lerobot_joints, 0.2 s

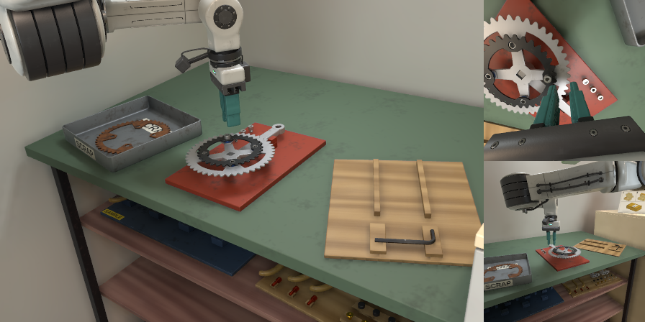R joints -81 80 97 101 -79 -86 -2, 718 212 93, 0 0 -100, 32 95 0, 21. Torso joints 524. Base. Camera 131 -680 575, 49 72 -48, 80 -60 -9
{"j1.pos": -81.1, "j2.pos": 80.4, "j3.pos": 96.6, "j4.pos": 101.0, "j5.pos": -79.4, "j6.pos": -85.7, "j7.pos": -2.5, "grip.pos": 22, "t1.pos": 524.2, "forward.pos": 0.0, "left.pos": 0.0, "turn_left.pos": 0.0}

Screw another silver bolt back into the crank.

{"j1.pos": -78.7, "j2.pos": 79.8, "j3.pos": 94.9, "j4.pos": 94.2, "j5.pos": -79.6, "j6.pos": -86.2, "j7.pos": -7.3, "grip.pos": 22, "t1.pos": 524.2, "forward.pos": 0.0, "left.pos": 0.0, "turn_left.pos": 0.0}
